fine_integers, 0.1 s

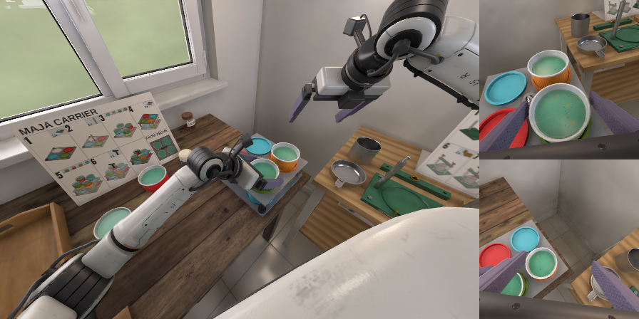R 429 -405 301, 49 -21 -85, -40 -92 -1, 128. L 430 -259 133, 16 -76 -63, -98 -21 0, 119. Base. Camera 144 -33 548, 64 -29 -72, -41 -91 0
42931,-40523,30121,28564,-6022,8243,12800,43008,-25863,13262,18930,-15229,9020,11878,0,0,0

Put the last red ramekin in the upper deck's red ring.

42933,-40522,30137,28565,-6022,8244,12800,43031,-25890,16152,18914,-15229,9039,11878,-8,2,4
